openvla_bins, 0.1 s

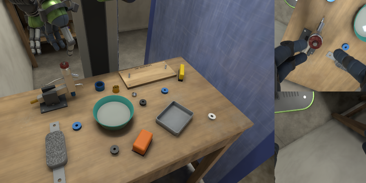R -451 -222 840, -6 83 56, 4 56 -82, 126, tips 0 -75 146, 12 74 147, -12 74 147. L -246 -146 589, -6 71 70, 76 48 -43, 40, tips 0 29 145, 12 -28 146, -12 -28 147. Camera 563, 6 -71 -70

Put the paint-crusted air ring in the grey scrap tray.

128 128 128 128 128 128 255 128 128 128 128 128 128 128 128 128 127 132 132 128 129 129 81 128 128 128 128 128 128 128 128 128
